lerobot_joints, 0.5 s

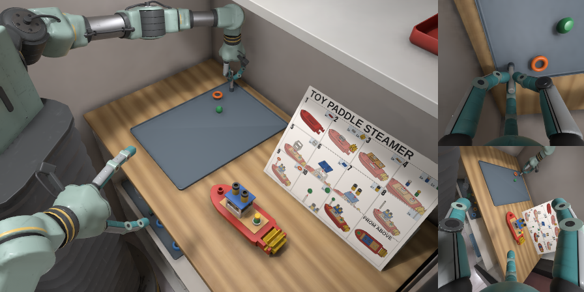R joints 50 43 -38 136 -112 79 -137, 369 -35 327, 7 84 -53, 96 8 26, 142, tips 0 -82 147, 71 41 147, -71 41 147. L joints 52 61 -41 35 99 -99 70, 430 698 73, 0 0 -100, -31 -95 0, 6, tips 0 12 147, 9 -5 146, -9 -5 147. Torso joints 485. Base. Camera 660 -371 881, -17 65 -74, 97 25 -1
{"right_j1.pos": 49.7, "right_j2.pos": 43.5, "right_j3.pos": -37.8, "right_j4.pos": 136.0, "right_j5.pos": -111.7, "right_j6.pos": 79.3, "right_j7.pos": -137.3, "right_grip.pos": 100, "right_thumb_x.pos": 0.0, "right_thumb_y.pos": -81.8, "right_thumb_z.pos": 146.7, "right_index_x.pos": 70.7, "right_index_y.pos": 40.8, "right_index_z.pos": 146.7, "right_middle_x.pos": -70.7, "right_middle_y.pos": 40.8, "right_middle_z.pos": 146.7, "left_j1.pos": 51.5, "left_j2.pos": 60.6, "left_j3.pos": -41.4, "left_j4.pos": 34.8, "left_j5.pos": 99.0, "left_j6.pos": -99.4, "left_j7.pos": 70.2, "left_grip.pos": 4, "left_thumb_x.pos": 0.0, "left_thumb_y.pos": 11.6, "left_thumb_z.pos": 146.5, "left_index_x.pos": 9.5, "left_index_y.pos": -5.2, "left_index_z.pos": 146.4, "left_middle_x.pos": -8.9, "left_middle_y.pos": -4.9, "left_middle_z.pos": 147.0, "t1.pos": 485.5, "forward.pos": 0.0, "left.pos": 0.0, "turn_left.pos": 0.0}

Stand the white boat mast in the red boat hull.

{"right_j1.pos": 49.7, "right_j2.pos": 43.5, "right_j3.pos": -37.7, "right_j4.pos": 136.0, "right_j5.pos": -111.7, "right_j6.pos": 79.3, "right_j7.pos": -137.3, "right_grip.pos": 100, "right_thumb_x.pos": 0.0, "right_thumb_y.pos": -81.8, "right_thumb_z.pos": 146.7, "right_index_x.pos": 70.7, "right_index_y.pos": 40.8, "right_index_z.pos": 146.8, "right_middle_x.pos": -70.7, "right_middle_y.pos": 40.8, "right_middle_z.pos": 146.8, "left_j1.pos": 51.8, "left_j2.pos": 61.5, "left_j3.pos": -41.2, "left_j4.pos": 36.6, "left_j5.pos": 99.9, "left_j6.pos": -101.1, "left_j7.pos": 71.9, "left_grip.pos": 0, "left_thumb_x.pos": 0.0, "left_thumb_y.pos": 5.8, "left_thumb_z.pos": 144.3, "left_index_x.pos": 2.2, "left_index_y.pos": -1.6, "left_index_z.pos": 142.5, "left_middle_x.pos": -1.2, "left_middle_y.pos": -0.5, "left_middle_z.pos": 142.9, "t1.pos": 485.5, "forward.pos": 0.1, "left.pos": -0.1, "turn_left.pos": 0.0}
